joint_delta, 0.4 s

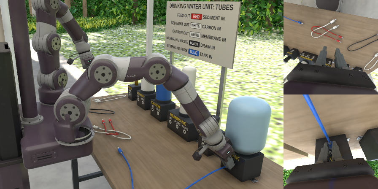R joints 24 41 34 70 79 13 -98, 602 -371 56, 57 -1 -82, 2 100 0, 14. L joints 39 -6 -1 142 25 45 -58, 276 277 253, 22 -20 -95, 4 98 -20, 28. Torso joints 671. Base. Camera -117 -1023 636, 43 84 -32, 89 -45 2

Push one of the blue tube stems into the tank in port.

R500506496497497500503498 L499508513512464425642500 B500500500
